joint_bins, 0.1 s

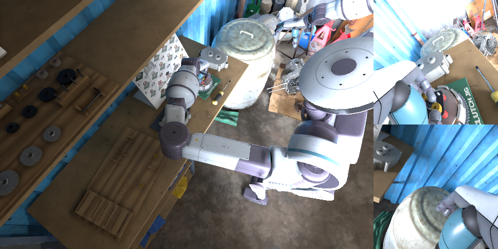R joints 62 140 -78 133 66 -11 48, 299 -653 152, 0 0 -100, 94 -35 0, 119, tips 21 -14 152, 30 130 154, 6 130 155. L joints 118 17 -101 94 100 -43 -14, 661 -210 100, 0 1 -100, -6 100 1, 8, tips 24 -38 133, 27 -78 135, 9 -54 93. Torso joints 447. Base. Camera 324 556 1185, 23 -37 -90, -89 -44 -5

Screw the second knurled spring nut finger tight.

128 128 128 128 128 128 128 255 128 128 128 128 128 128 128 128 128 134 127 121 134 108 132 167 17 128 128 128 128 128 128 128 128 128 128 128 128 128
